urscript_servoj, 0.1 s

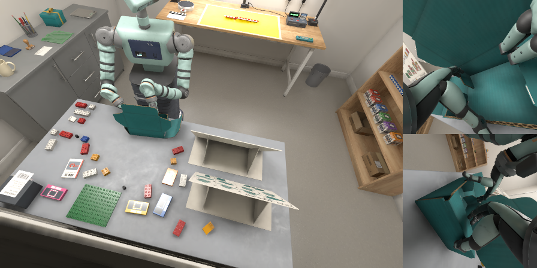R joints 31 13 -16 111 69 -89 -31, 500 -35 867, 49 11 -86, 5 99 16, 50, tips 13 5 104, 18 71 105, 3 65 105. L joints 35 6 -30 114 47 -156 125, 467 96 858, 2 2 -100, -86 -51 -3, 81, tips 12 31 89, 18 -110 89, 3 -111 91. Torso joints 219. Base. Camera 1166 348 1741, -57 3 -82, -5 100 7
servoj([0.5399, 0.2212, -0.2866, 1.9288, 1.1972, -1.5616, -0.5324]) # right
rq_move(97) # right
set_thumb([0.013, 0.005, 0.104]) # right
set_index([0.018, 0.071, 0.105]) # right
set_middle([0.003, 0.065, 0.105]) # right
servoj([0.6069, 0.0993, -0.5272, 1.9851, 0.8147, -2.7173, 2.1731]) # left
rq_move(0) # left
set_thumb([0.012, 0.031, 0.089]) # left
set_index([0.018, -0.110, 0.089]) # left
set_middle([0.003, -0.111, 0.091]) # left
set_torso([0.219])
set_base([0.000, 0.000, 0.0000])

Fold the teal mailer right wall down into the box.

servoj([0.5434, 0.2209, -0.2876, 1.9246, 1.1975, -1.5632, -0.5322]) # right
rq_move(99) # right
set_thumb([0.012, 0.008, 0.104]) # right
set_index([0.018, 0.070, 0.105]) # right
set_middle([0.003, 0.070, 0.105]) # right
servoj([0.5978, 0.1119, -0.5062, 1.9873, 0.8333, -2.7033, 2.1560]) # left
set_middle([0.004, -0.107, 0.093]) # left
set_base([0.000, 0.000, 0.0003])
